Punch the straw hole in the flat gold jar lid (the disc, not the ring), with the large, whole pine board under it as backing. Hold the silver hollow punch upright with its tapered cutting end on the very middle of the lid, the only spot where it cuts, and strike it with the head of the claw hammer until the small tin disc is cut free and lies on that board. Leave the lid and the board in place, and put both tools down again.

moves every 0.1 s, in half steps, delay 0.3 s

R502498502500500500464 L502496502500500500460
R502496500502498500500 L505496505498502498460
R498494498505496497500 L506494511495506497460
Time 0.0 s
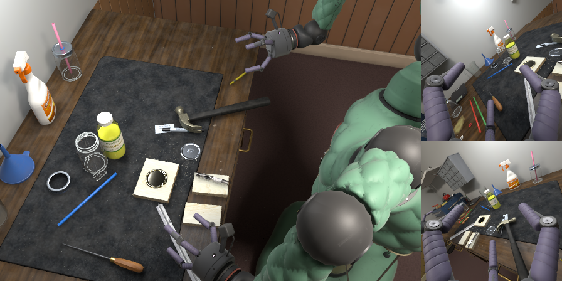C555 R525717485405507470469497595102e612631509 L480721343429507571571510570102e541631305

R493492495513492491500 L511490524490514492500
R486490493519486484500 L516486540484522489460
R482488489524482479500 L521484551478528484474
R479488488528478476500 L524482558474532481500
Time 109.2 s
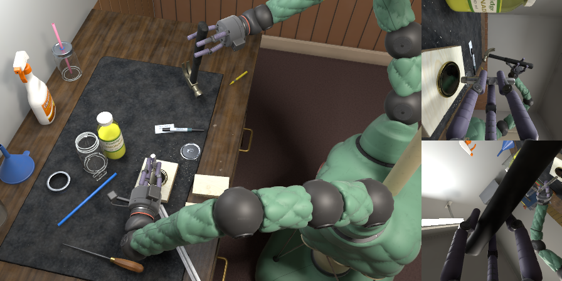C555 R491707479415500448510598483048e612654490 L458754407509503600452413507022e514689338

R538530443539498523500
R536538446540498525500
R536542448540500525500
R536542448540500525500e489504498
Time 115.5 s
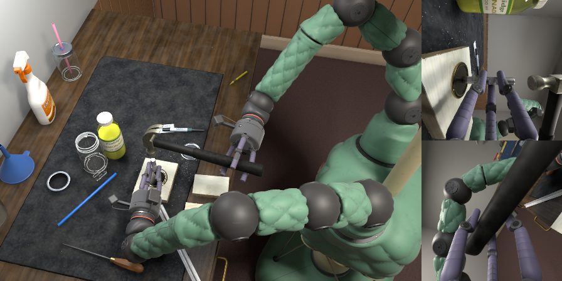C555 R514724384465500406421553529048e589657462 L457759407509502600451413506022e512694338

R519294494535500593500
R523302493534500589500 L504500499498500500500
R517346494526500570500
R512406498515500546500 L502500500
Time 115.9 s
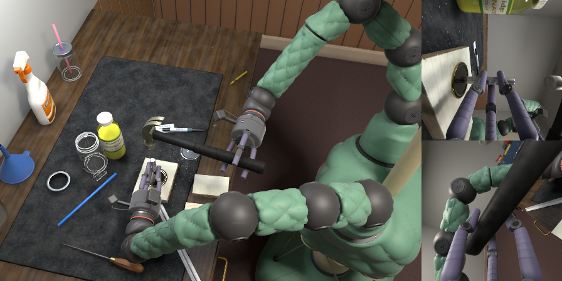C555 R515710383465500406412533533048e600649461 L457759407509502600450413506022e512694338

R500544502497500495500
R491684506479500445500
R483782507466500413500
R484798509465500407500e302646509
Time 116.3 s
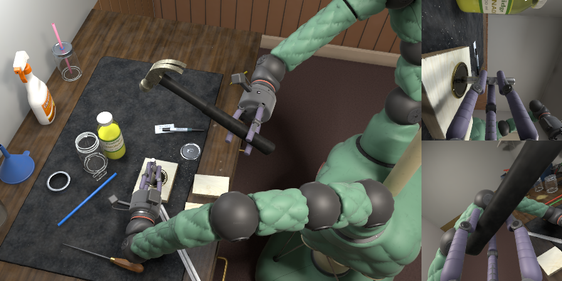C555 R517688382465501406406496535048e611644461 L457759407509502600451413506022e512694339

R487782509468500415500
R493742507474502430500
R508606500490504469490
R533484489504502487460
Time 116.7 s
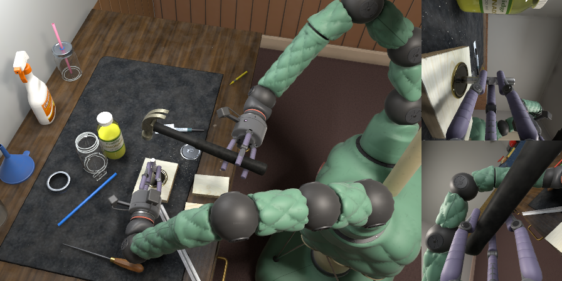C555 R514730383466500406417546530048e581664462 L457759407509502600450414506022e512694338

R545358483513500512460
R543314483514500528460
R529356492511500524460
R516420497506500517490 L502500502
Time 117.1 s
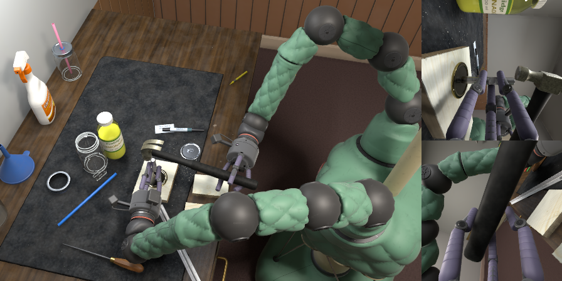C555 R515744383465499406417547530055e580666462 L457759407509501600450413506022e512694338

R506468501502498508490
R502482500501498506490
hold
R502490502502500512500
